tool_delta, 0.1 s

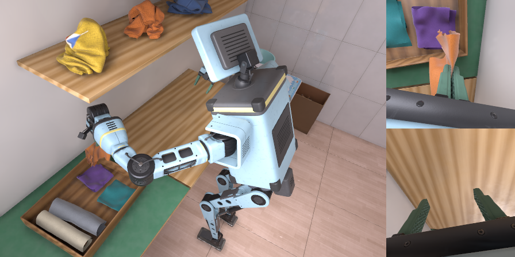R 150 947 1341, -33 94 -8, 83 25 -50, 80. L -346 940 827, -18 98 10, -68 -20 70, 3. Base. Camera 1149, 7 69 72, 99 -10 0

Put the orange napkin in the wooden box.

R500500499500500500500 L526496503500500494502 B500500500
